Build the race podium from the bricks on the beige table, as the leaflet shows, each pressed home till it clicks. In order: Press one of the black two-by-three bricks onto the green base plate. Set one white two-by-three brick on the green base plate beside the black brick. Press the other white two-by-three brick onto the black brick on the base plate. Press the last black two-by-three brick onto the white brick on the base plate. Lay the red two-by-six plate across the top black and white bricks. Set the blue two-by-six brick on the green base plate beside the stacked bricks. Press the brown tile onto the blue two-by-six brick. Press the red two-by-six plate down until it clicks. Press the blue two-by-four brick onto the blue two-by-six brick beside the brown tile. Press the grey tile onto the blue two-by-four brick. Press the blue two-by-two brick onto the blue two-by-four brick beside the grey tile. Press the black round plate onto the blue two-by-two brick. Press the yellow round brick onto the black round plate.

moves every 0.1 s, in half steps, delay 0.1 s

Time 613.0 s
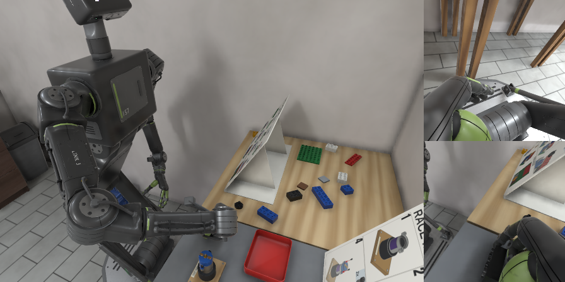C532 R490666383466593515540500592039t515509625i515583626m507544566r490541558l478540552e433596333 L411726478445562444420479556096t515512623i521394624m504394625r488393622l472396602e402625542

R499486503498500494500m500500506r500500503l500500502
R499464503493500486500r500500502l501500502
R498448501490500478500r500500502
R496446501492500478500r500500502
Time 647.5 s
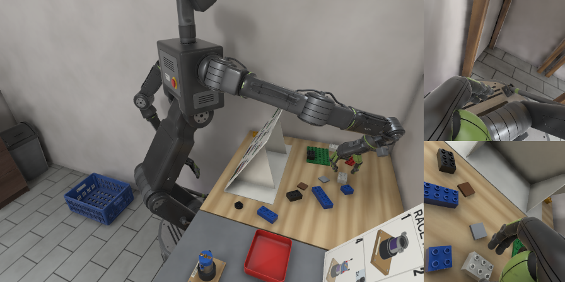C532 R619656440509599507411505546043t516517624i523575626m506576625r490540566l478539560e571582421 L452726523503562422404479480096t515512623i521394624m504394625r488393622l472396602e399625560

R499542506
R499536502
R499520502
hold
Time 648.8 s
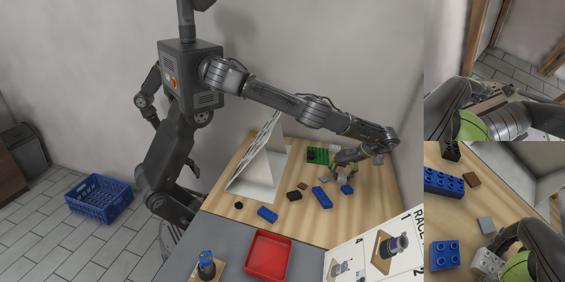C532 R619666441509599507412505547029t515523625i524567626m506567626r490540566l478539560e572588426 L452726523503562422404479480096t515512623i521394624m504394625r488393622l472396602e399625560

Rt501508499i500495499m500497499
Rt502521494i499490496m500492496r500500498l500501498
Rt503533489i498484494m499488494r500500497l501500497
R499494502t504534488i497483494m499486494l501501497
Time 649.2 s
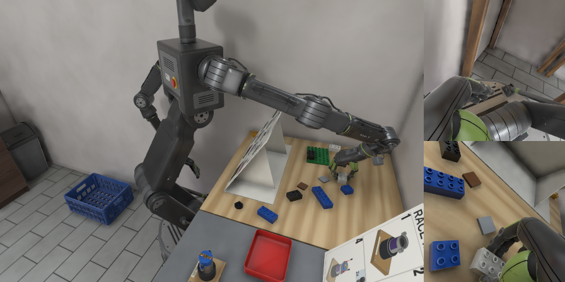C532 R619666441509599507412505547026t515524624i524565626m507566625r490540565l478539559e572588426 L452726523503562422404479480096t515512623i521394624m504394625r488393622l472396602e399625560

R499476502i497482494m499485494r500500497l501501497
R500454504r500500497
R494432521r500500497l500500498e494456462
R488424543500498500500r500500497l500500498
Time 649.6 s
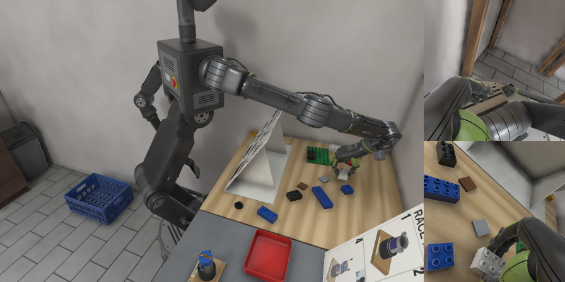C532 R619659442509599507412505547026t515525624i524565626m506566625r490540561l479540555e571585423 L452726523503562422404479480096t515512623i521394624m504394625r488393622l472396602e399625560

R480446573500494500500
R473478596500492500500r500501497l500501498
R471494608500492500500
R470498610500492500500e514500529
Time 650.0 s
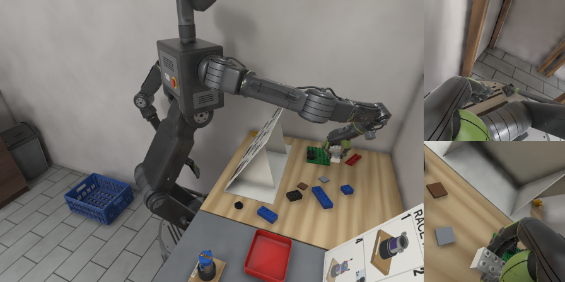C532 R615650458509599507410506543025t515525624i524565626m506566625r491540558l479541553e571579419 L452726523503562422404479480096t515512623i521394624m504394625r488393622l472396602e400625560

R468498609502492501500r499501499l500501498e519502538
R469498607502492501500e520504546
R471504604500494500500
R473514596500494500500r500501499
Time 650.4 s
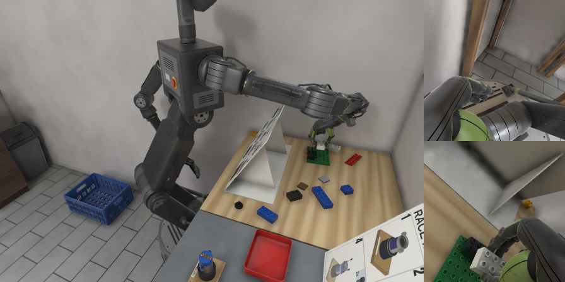C532 R608650482508599507407505537025t515525624i524565626m506566625r490541557l478542551e574580427 L452726523503562422404479480096t515512623i521394624m504394625r488393622l472396602e400625560

R480526564
R492534530
R496524507
hold
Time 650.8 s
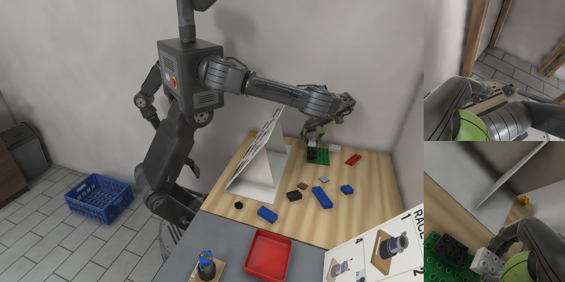C532 R605656493508599507407505535025t515525624i524565626m506566625r490542556l478542551e576583436 L452726523503562422404479480096t515512623i521394624m504394625r488393622l472396602e399625560

hold
R500498500
hold
R500500500
R498510495
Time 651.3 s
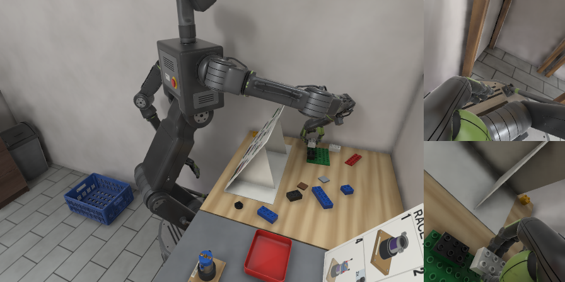C532 R605657493508599507407505535025t515525624i524565626m506566625r490542556l478542551e576584436 L452726523503562422404479480096t515512623i521394624m504394625r488393622l472396602e399625560

R496520489501498503500
R496526489
R498524495
R498514499
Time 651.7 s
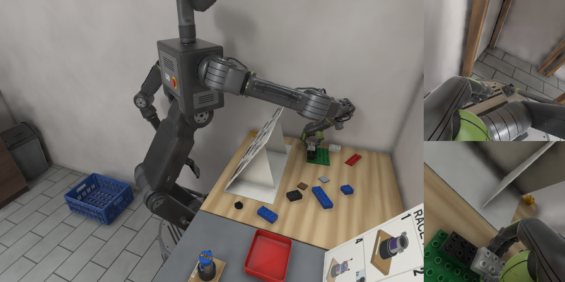C532 R605661491507599508406504535025t515525624i524565626m506566625r490542556l478542551e575586436 L452726523503562422404479480096t515512623i521394624m504394625r488393622l472396602e399625560

hold
hold
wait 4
R498498499
hold
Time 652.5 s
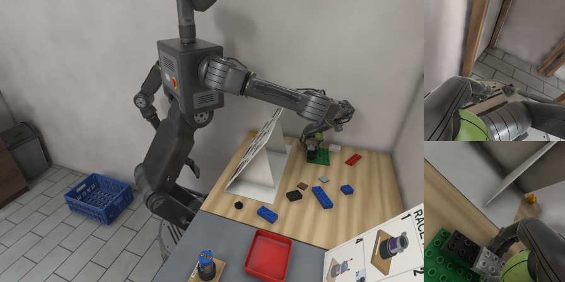C532 R605663491507599508406504535025t515525624i524565626m506566625r490542556l478542551e575587437 L452726523503562422404479480096t515512623i521394624m504394625r488393622l472396602e399625560

hold
hold
R500504500498500499500
R501508498497500501500
R500506500497500501500
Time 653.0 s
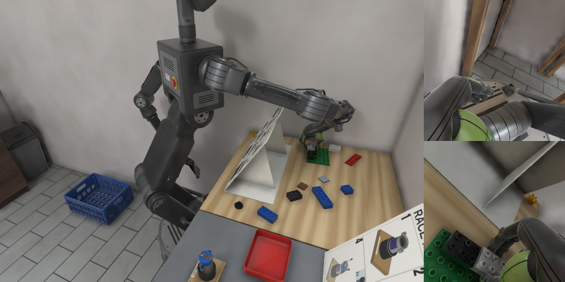C532 R605663491507599508406504535025t515525624i524565626m506566625r490542556l478542551e575587437 L452726523503562422404479480096t515512623i521394624m504394625r488393622l472396602e399625560

hold
hold
R500508500
R498514499
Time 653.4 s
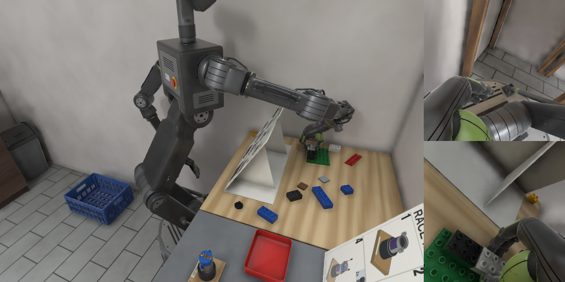C532 R605663491507600507406504535025t515525624i524565626m506566625r490542556l478542551e575588438 L452726523503562422404479480096t515512623i521394624m504394625r488393622l472396602e399625560

R498518499
R498524499
R499528497
R499530497
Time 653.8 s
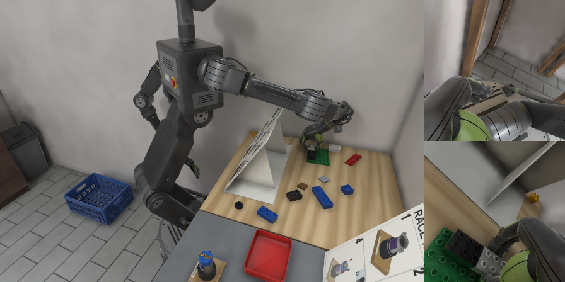C532 R605664491507599507406505535025t515525624i524565625m506565625r490542556l478542551e575588438 L452726523503562422404479480096t515512623i521394624m504394625r488393622l472396602e400625560

hold
R499528497
R501516498e500500504
R501504498e502494501
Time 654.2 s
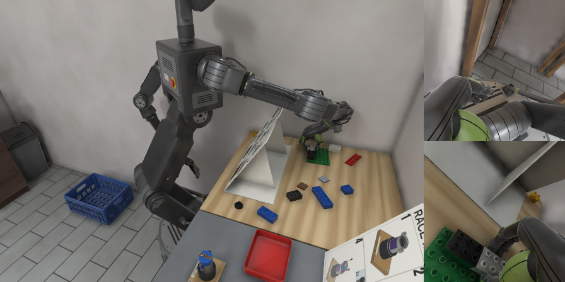C532 R605664491508599507406505535025t514525624i524565625m506565625r490542556l478542551e575588438 L452727523503562422404479480096t515512623i521394624m504394625r488393622l472396602e400625560

R501502498
R498502499
R498502499
hold
hold
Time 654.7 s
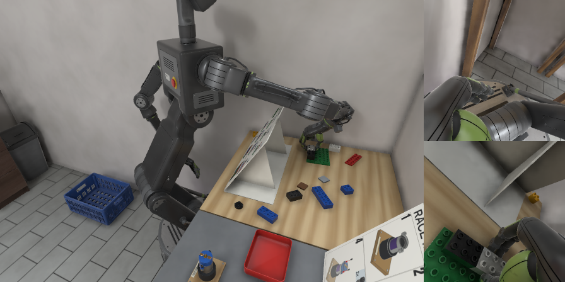C532 R605664491507600506406504535025t515525624i524565626m506566625r490542556l478542551e576587438 L452726523503562422404479480096t515512623i521394624m504394625r488393622l472396602e399625560

R498508499
R498512499
R498518499
R498524499
R498528499
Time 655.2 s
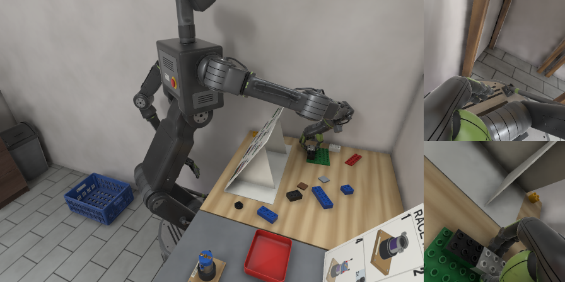C532 R605664491508599507406505535025t515525624i524565626m506565625r490542556l478542551e575587438 L452726523503562422404479480096t515512623i521394624m504394625r488393622l472396602e400625560

R499532497
R499534497
R499530497
R499518497
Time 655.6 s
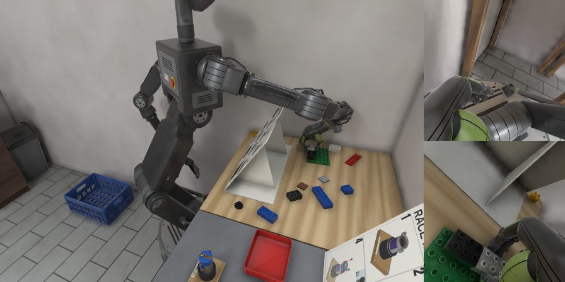C532 R605664491509599507406506535025t515525624i524565625m506565625r490542556l478542551e575588438 L452727523503562422404479480096t515512623i521394624m504394625r488393622l472396602e400625560

R499504497
R501502498
hold
R498502499
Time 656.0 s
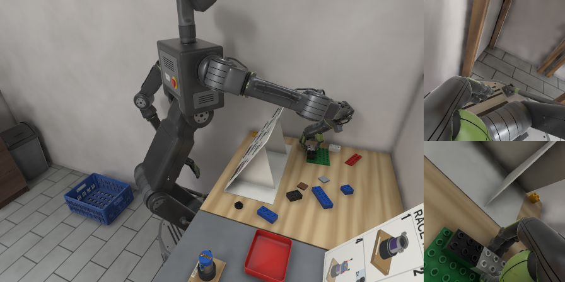C532 R605664491507600506406504535025t515525624i524565626m506566625r490542556l478542551e575588438 L452726523503562422404479480096t515512623i521394624m504394625r488393622l472396602e399625560

hold
hold
R491494491
R480488481
R467488468
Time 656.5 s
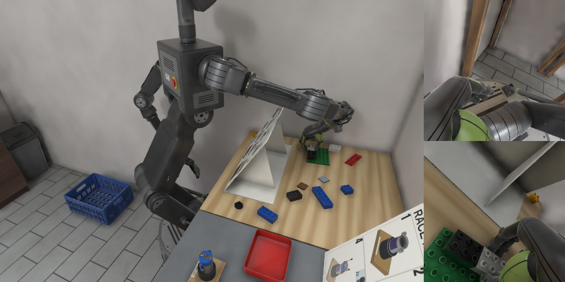C532 R604664490507600506406504535025t515525624i524565626m506566625r490542556l478542551e575587437 L452726523503562422404479480096t515512623i521394624m504394625r488393622l472396602e399625560

R455494460e484484438
R461504465e486488453
R475510479
R489508490
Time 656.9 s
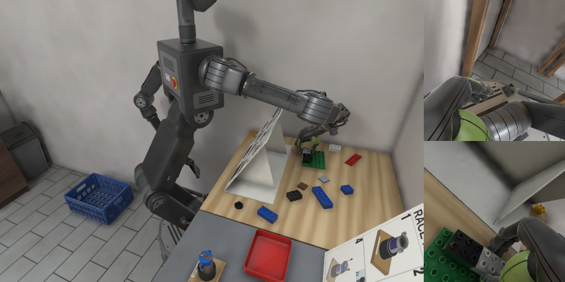C532 R596663483507600506406505535025t515525624i524565626m506566625r490542556l478542551e572585426 L452726523503562422404479480096t515512623i521394624m504394625r488393622l472396602e399625561

hold
hold
Rt502517496i499491498m500492497
Rt500499500i500499500m500499500
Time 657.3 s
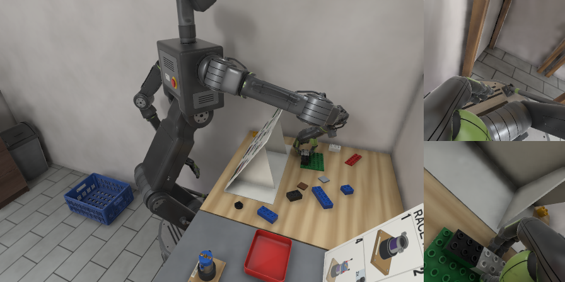C532 R595664482507600506406504535025t515525624i524565626m506566625r490542556l478542551e572585424 L452726523503562422404479480096t515512623i521394624m504394625r488393622l472396602e399625560

Rt500498500i500502500m500502500
Rt500496500i500504500m500504500
Rt500492500i500511500m500510500r500499502l500499501
R499500502m500510500r500497503l501498505
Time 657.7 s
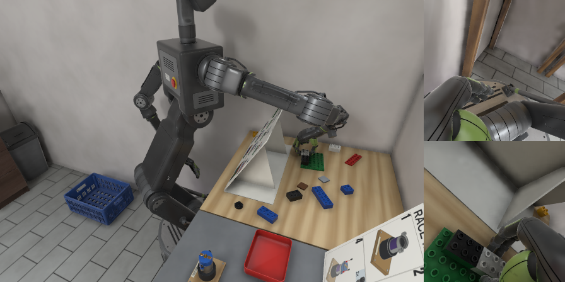C532 R595664482507600506406504535032t514521624i524568626m507569625r490542556l478542551e572585424 L452726523503562422404479480096t515512623i521394624m504394625r488393622l472396602e399625560

Rt501496500i500506499m500506500r500499506l500498504
Rt501501500m500501500l501498504
R499486502r500500503l500499504
R499466502t500502500r500500502l501499504
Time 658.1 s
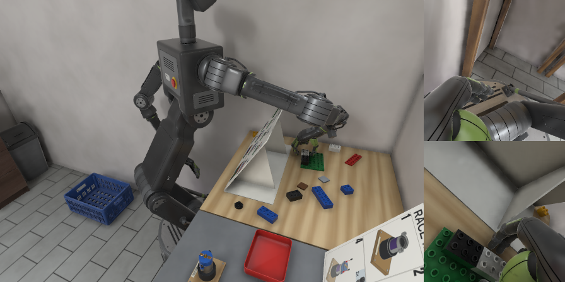C532 R595664482507600506406504535045t515516624i524576625m507576625r490540562l479539556e572585424 L452726523503562422404479480096t515512623i521394624m504394625r488393622l472396602e399625560

R503440504500510500500r500500502l500500503
R504422506498524504500r500500502
R504430511498542508500r500500502
R506460514500556509500r500500502e489482472
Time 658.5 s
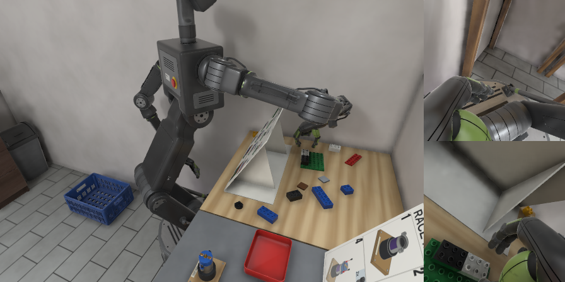C532 R596651483506600505411503545043t515518624i524576625m507576625r490540564l478539559e571581420 L452726523503562422404479480096t515512623i521394624m504394625r488393622l472396602e399625560

R508482515499566511500e486488471
R510490516501568512500e484494470
R514492516504568511500e482494469
R522492513504570511500
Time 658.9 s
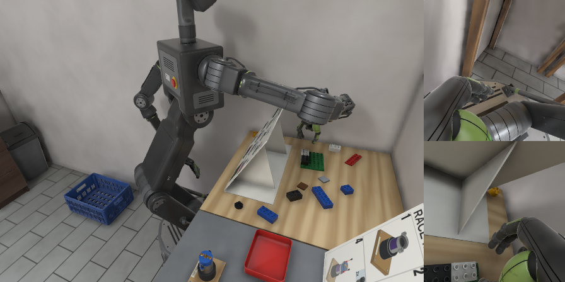C532 R597647486500600504442496582043t515518624i524576625m507576625r490540566l478539559e568578415 L452727523503562422404479480096t515512623i521394624m504394625r488393622l472396602e399625560

R532492512505568509500
R541496511507568508500
R551496510508568506500
R563496509508568506500
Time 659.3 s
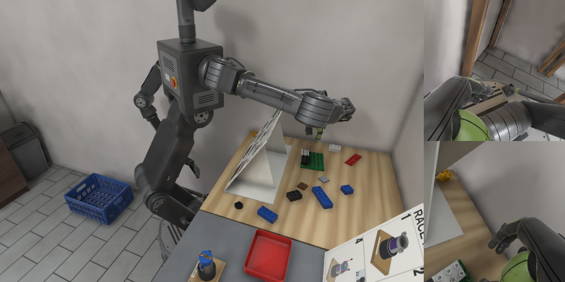C532 R605646488495599510490490599043t515518624i524576625m507576625r490540566l478539559e565577409 L452726523503562422404479480096t515512623i521394624m504394625r488393622l472396602e399625560

R570498508509568504500
R574500508510568503500e506492505
R577506507510568503500
R579516508511566501500
